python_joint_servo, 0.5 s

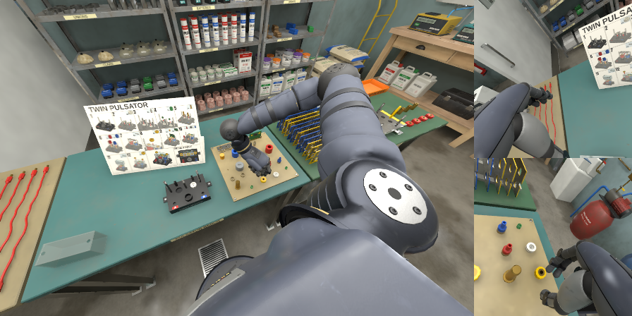R joints 97 58 -124 113 -83 96 25, 345 -345 70, 0 -2 -100, -88 -47 0, 27, tips 15 26 124, 24 68 126, 6 68 125, -10 40 66, -21 39 59. L joints 78 49 -47 104 62 -98 40, 574 265 348, 0 0 -100, -100 0 0, 96, tips 15 12 123, 21 -106 124, 4 -106 125, -13 -107 122, -28 -104 102. Torso joints 708. Base. Head -39 51. Camera 110 -48 605, 49 -39 -78, -63 -78 0
right.servo_j([1.686, 1.009, -2.166, 1.972, -1.441, 1.681, 0.438])
right.gripper.move(0.027)
right.move_thumb(0.015, 0.026, 0.124)
right.move_index(0.024, 0.068, 0.126)
right.move_middle(0.006, 0.068, 0.125)
right.move_ring(-0.010, 0.040, 0.066)
right.move_little(-0.021, 0.039, 0.059)
left.servo_j([1.363, 0.862, -0.820, 1.808, 1.077, -1.715, 0.706])
left.gripper.move(0.096)
left.move_thumb(0.015, 0.012, 0.123)
left.move_index(0.021, -0.106, 0.124)
left.move_middle(0.004, -0.106, 0.125)
left.move_ring(-0.013, -0.107, 0.122)
left.move_little(-0.028, -0.104, 0.102)
torso.move(0.708)
base.move(0.000, 0.000, 0.000)
head.move(-0.678, 0.890)

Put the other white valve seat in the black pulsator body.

right.servo_j([1.622, 1.245, -2.208, 1.988, -1.642, 1.669, 0.266])
right.move_thumb(0.015, 0.025, 0.124)
right.move_index(0.024, 0.069, 0.126)
left.servo_j([1.363, 0.862, -0.821, 1.807, 1.076, -1.714, 0.705])
head.move(-0.675, 0.889)
